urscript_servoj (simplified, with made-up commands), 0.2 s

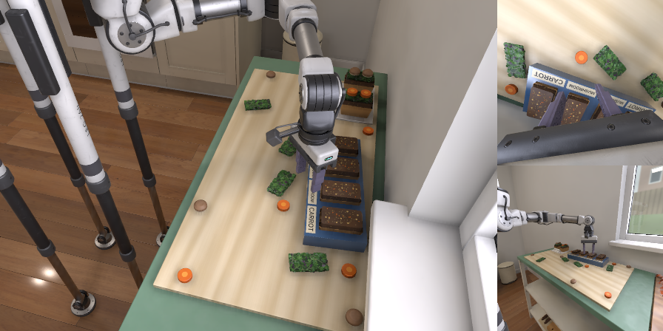R joints -22 95 94 108 87 85 68, 655 -250 908, 1 0 -100, -46 89 -1, 53. Torso joints 654. Base. Camera 547 -846 1545, -3 70 -71, 100 4 0
servoj([-0.3907, 1.6528, 1.6386, 1.8773, 1.5234, 1.4794, 1.1832])
rq_move(131)
set_torso([0.654])
set_base([0.000, 0.000, 0.0000])

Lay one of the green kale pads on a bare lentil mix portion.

servoj([-0.4866, 1.6499, 1.6607, 2.0128, 1.5395, 1.4597, 0.9273])
set_base([0.000, 0.000, -0.0001])
